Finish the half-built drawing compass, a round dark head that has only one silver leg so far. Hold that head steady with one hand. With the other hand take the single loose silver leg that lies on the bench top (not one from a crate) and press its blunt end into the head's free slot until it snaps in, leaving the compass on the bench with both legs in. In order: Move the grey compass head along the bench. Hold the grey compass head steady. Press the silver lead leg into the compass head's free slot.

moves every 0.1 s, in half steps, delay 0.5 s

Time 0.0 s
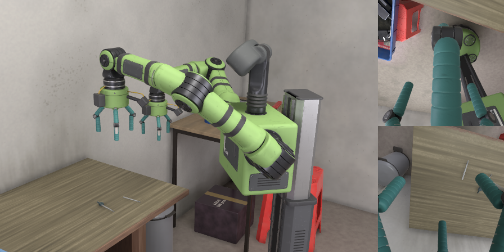C518 R472646672500600500522500402102e528587715 L449611571500600500478500598102e506568534

hold
Re495518506
Re486548514
Re481572520
Re476584519
Re474584515
Re474578510
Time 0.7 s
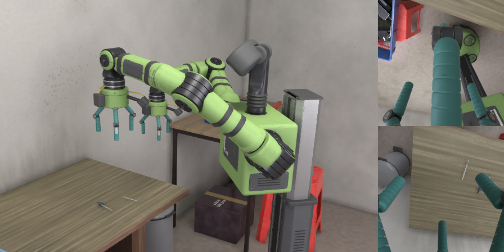C518 R472646672500600500522500402102e528587715 L449611571500600500478500598102e506568534

Re478562505
Re483544502
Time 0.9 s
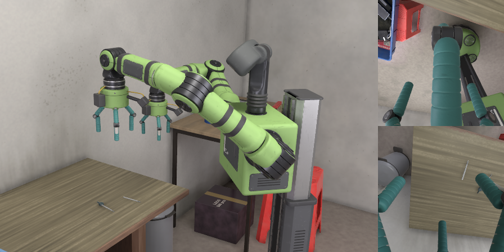C518 R472646672500600500522500402102e527590716 L449611571500600500478500598102e506568534

Re486530501
hold
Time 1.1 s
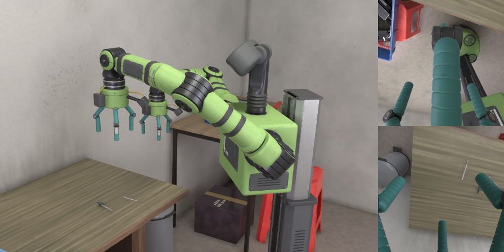C518 R472646672500600500522500402102e525597717 L449611572500600500478500598102e506568534

Re492514501
hold
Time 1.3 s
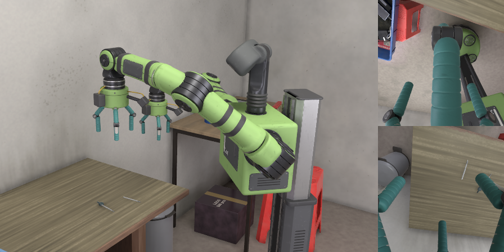C518 R472646672500600499522500402102e523604718 L449611572500600500478500598102e506568534

hold
Re496506502
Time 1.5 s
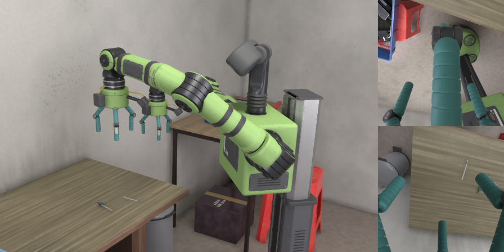C518 R472646672500600500522500402102e521608719 L448611571500600500478500598102e506568534

hold
hold
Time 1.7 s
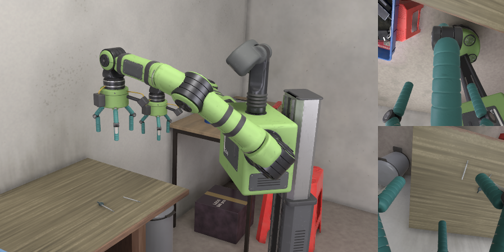C518 R472646672500600500522500402102e520610718 L449611572500600500478500598102e506568534

Re496506502
R497504497498498499460
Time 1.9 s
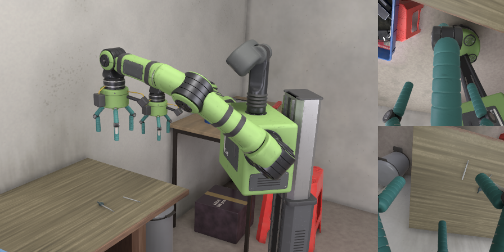C518 R472647672500600500522500402102e520611718 L449611571500600500478500598102e506568534

R479514491495492496460e481514495
R460530480491486495460e461516488 Le498494496
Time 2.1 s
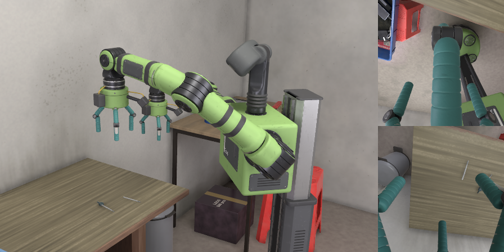C518 R472647672500600500522500402102e520611718 L449611571500600500478500598102e506568534

R431552467488480493460e438524477 Le498498496
R409570456486478491479e419530469
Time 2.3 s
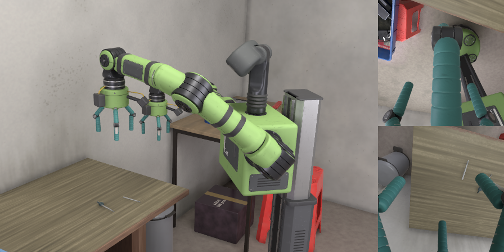C518 R472646672500600500522500402102e520611718 L449611571500600500478500598102e506568534

R393580448484476492500e403538454
R391584446485478493500
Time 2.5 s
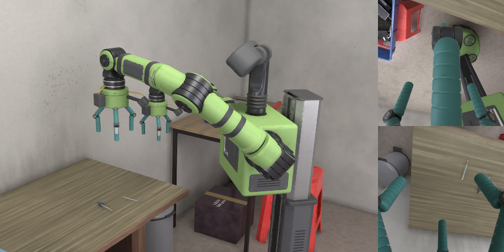C518 R472647672500600500522499403093e519612718 L449611571500600500478500598102e506568534

R396586447487478494500
R400588448485480496500
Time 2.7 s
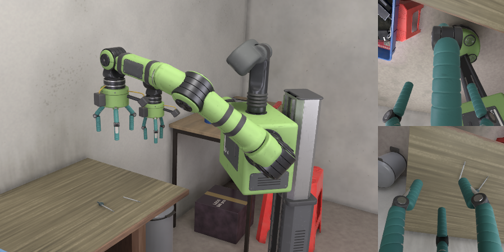C518 R469648671502600498525497403060e517613718 L449611572500600500478500598102e506567534

R401588447485480496500
R403590448485482496500
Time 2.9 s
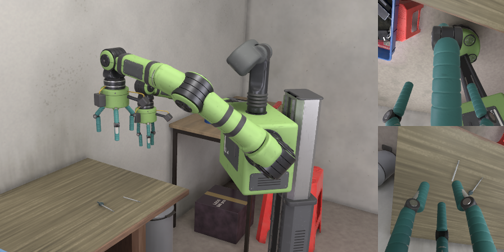C518 R460655667506600493533491406039e511616715 L449611572500600500478500598102e506568534

R404594447485482496500
R410596449487482497500
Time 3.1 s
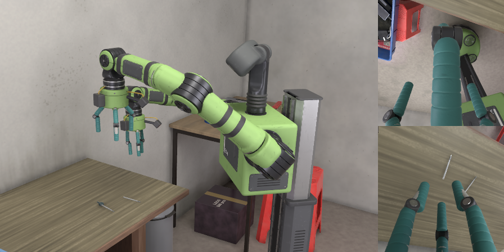C518 R451662662509599489538486409039e502619711 L448611571500600500478500598102e506568534

R423594452487484497500
R438586459490488500500
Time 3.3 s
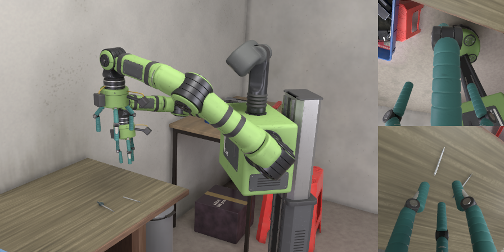C518 R442670657512598485544481412039e495624705 L449611571500600500478500598102e506568534

R460572467492492501500
R478558477
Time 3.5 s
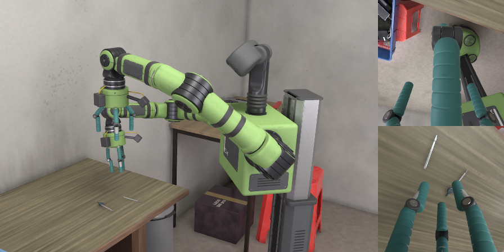C518 R434677653514597481548477416039e488628699 L449611572500600500478500598102e506568534

R492536488
hold
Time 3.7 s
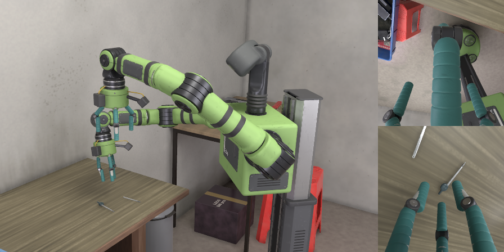C518 R426685648517596478552473419039e482631691 L448611571500600500478500598102e506568534

hold
hold
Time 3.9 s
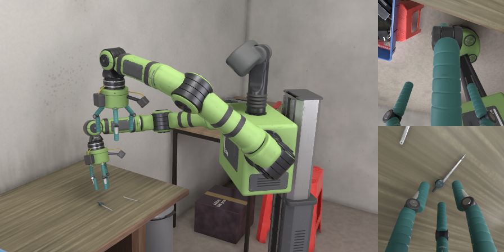C518 R421692645519595476555470422039e477634682 L448611571500600500478500598102e506568534

R500502500
R504510498
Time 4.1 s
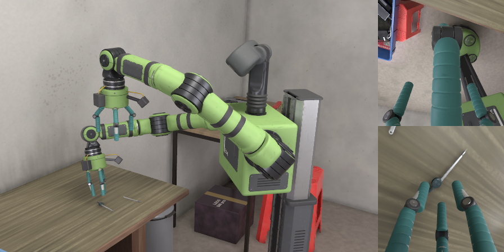C518 R419697643519595475556469423039e475636678 L448611571500600500478500598102e506568534

R507520495
R508528494
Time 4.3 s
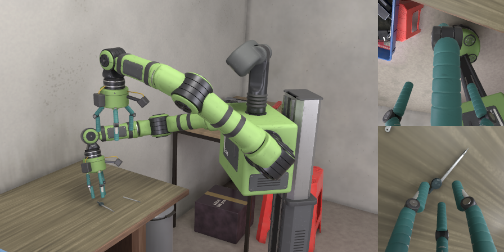C518 R419698643518595475556469423039e475637677 L449611571500600500478500598102e506568534

R508530494
R506530492
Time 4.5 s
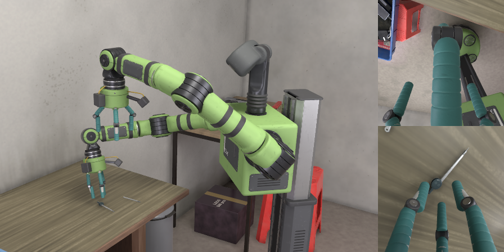C518 R419698643518595475556469423039e475637677 L449611571500600500478500598102e506568534

R505526494
R504520495
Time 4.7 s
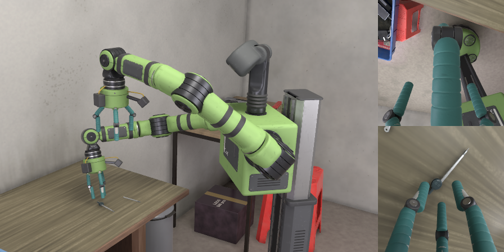C518 R419699642518595475556469423039e475638677 L449611571500600500478500598102e506568534

R503514497
hold
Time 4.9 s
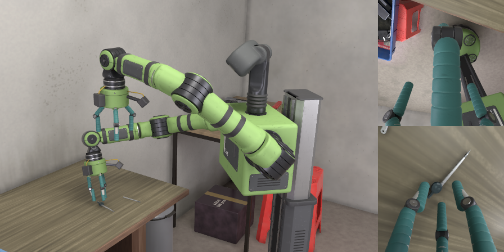C518 R420701642518595475556469423039e476639677 L449611571500600500478500598102e506568534

R503510500
hold
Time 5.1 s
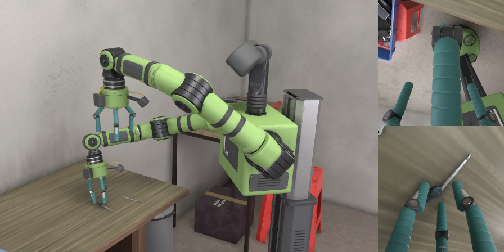C518 R421704641518595475556469423039e476640677 L449611571500600500478500598102e506568534

hold
R503502500497500497500
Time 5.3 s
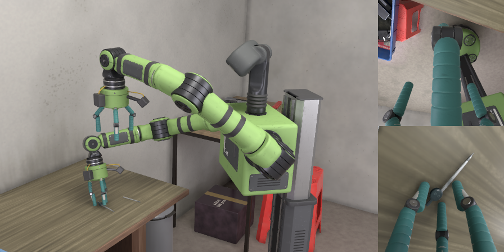C518 R421705641518595475556469423039e476641676 L449611571500600500478500598102e506568534

R503496500497500495480
R503496500495500493500
R501496498495500493500
